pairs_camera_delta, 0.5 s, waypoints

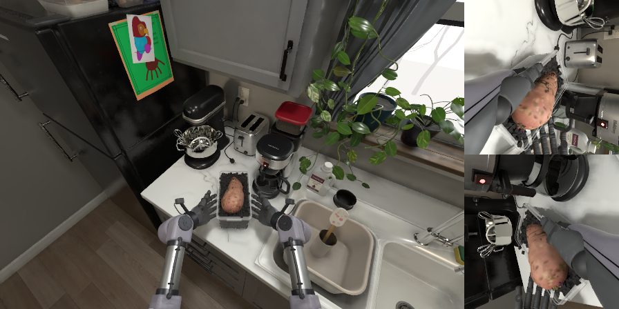R 47 178 792, -94 -30 17, 16 7 98, 31, tips 56 104 74, 30 143 97, 5 156 98, -21 149 91, -45 126 81. L -31 177 791, 94 -30 18, 17 -7 -98, 32, tips 56 -104 75, 30 -143 97, 5 -158 96, -21 -149 92, -45 -126 81. Base. Head 0 46. Camera 1794, 0 -70 -72

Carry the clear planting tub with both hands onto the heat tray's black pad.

R: position x=+10 y=+17 z=-17 rotation rx=-0.9 ry=-3.7 rz=+2.8 grip=-2 thumb thumb_x=+1 thumb_y=+0 thumb_z=+0 index index_x=+0 index_y=+0 index_z=+0 middle middle_x=+0 middle_y=-6 middle_z=+8 ring ring_x=+1 ring_y=-10 ring_z=+12 little little_x=+1 little_y=-3 little_z=+3 | L: position x=-10 y=+17 z=-17 rotation rx=-0.9 ry=+3.7 rz=-2.9 grip=-4 thumb thumb_x=+1 thumb_y=+0 thumb_z=+0 index index_x=+0 index_y=+0 index_z=+0 middle middle_x=+0 middle_y=+7 middle_z=+9 ring ring_x=+1 ring_y=+8 ring_z=+10 little little_x=+1 little_y=+3 little_z=+3 | base forward=+0 left=+0 turn_left=+0.0
